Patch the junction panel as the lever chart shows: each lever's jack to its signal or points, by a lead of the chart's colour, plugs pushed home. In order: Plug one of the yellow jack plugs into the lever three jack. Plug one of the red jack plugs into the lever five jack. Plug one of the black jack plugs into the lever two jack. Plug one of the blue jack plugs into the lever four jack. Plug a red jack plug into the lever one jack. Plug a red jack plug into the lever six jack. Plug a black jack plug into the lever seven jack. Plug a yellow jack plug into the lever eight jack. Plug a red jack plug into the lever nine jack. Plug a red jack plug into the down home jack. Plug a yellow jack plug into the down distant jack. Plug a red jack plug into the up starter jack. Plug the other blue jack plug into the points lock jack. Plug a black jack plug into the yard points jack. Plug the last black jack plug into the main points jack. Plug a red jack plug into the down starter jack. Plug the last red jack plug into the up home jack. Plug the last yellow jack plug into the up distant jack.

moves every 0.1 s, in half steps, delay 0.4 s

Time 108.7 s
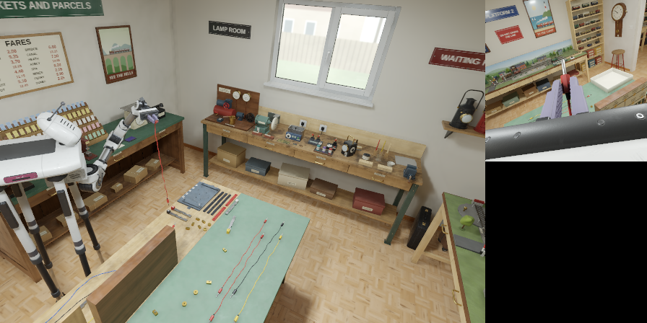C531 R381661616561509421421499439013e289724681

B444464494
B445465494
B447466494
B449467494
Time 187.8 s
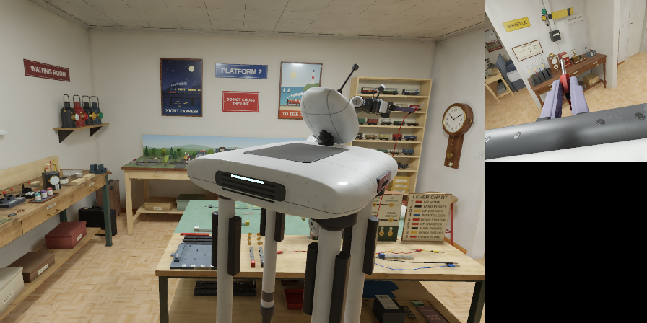C512 R686502555589509456455500410013e573562569

R471498515500496500500
R440498533498492499500
R416500546500488497500
R409502548500486497500
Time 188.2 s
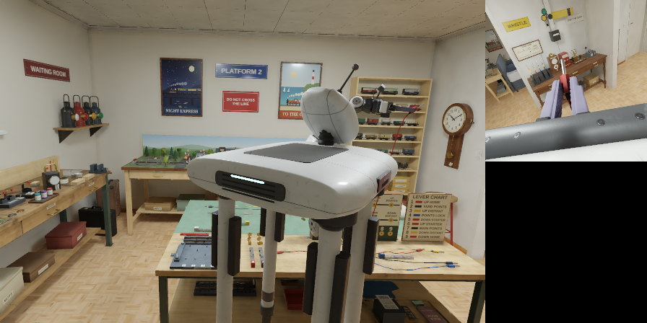C512 R686502555589509456455500410013e573562569

R407504550498486499500
R407504550498486499500
R407508550500486497500
R405512550500486497500
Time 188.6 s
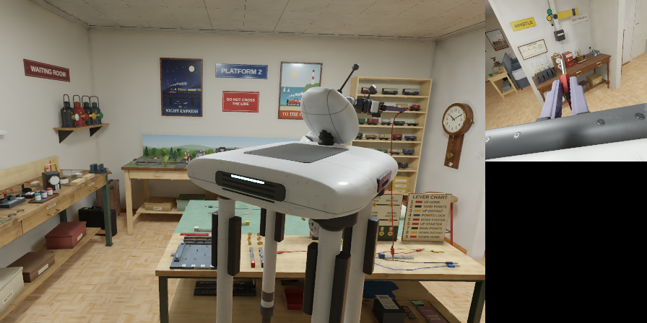C512 R678502560591508459459500409013e564565569

R406514551500488497500e435528481
R406518551498486499500e437528478
R407524550498486499500e442534479
R406528551500486497500
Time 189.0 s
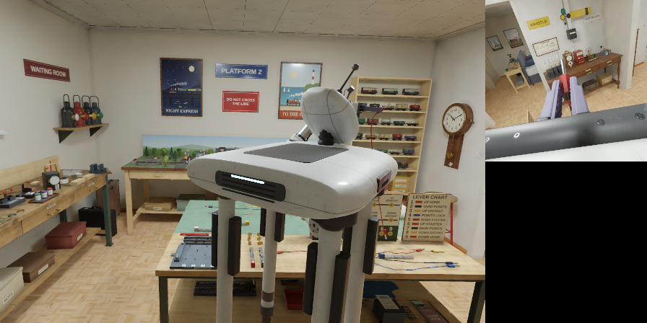C512 R656503572595505471471500404013e548571567

R406534551500486497500
R409540551500486497500
R417542545501488498500
R433542538500490500500
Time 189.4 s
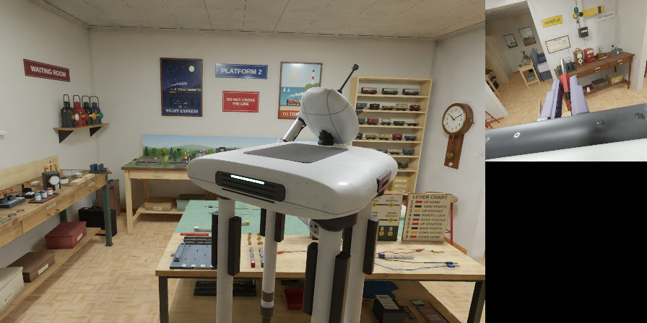C512 R638506581598504479479500402013e535578562

R475544520500490506500
R517552504501488514500
R552570495502486523500e475492476
R569590493499482528500
